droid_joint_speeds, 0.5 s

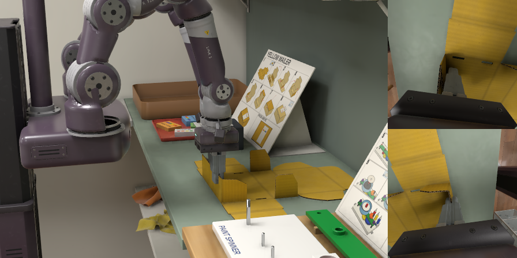R joints -10 15 43 107 0 16 -80, 354 -139 57, -1 0 -100, -100 0 1, 2. L joints -32 38 23 101 -1 18 -58, 377 -5 26, 0 1 -100, 100 -1 0, 0. Torso joints 782. Base. Camera -5 -1613 584, 19 95 -26, 98 -21 -2

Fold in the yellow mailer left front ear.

[0.00, 0.00, 0.00, 0.00, 0.00, 0.00, 0.01, 1.00, 0.06, 0.03, -0.17, -0.21, -0.02, 0.35, -0.05, 1.00, 0.000, 0.000, 0.000, 0.000]
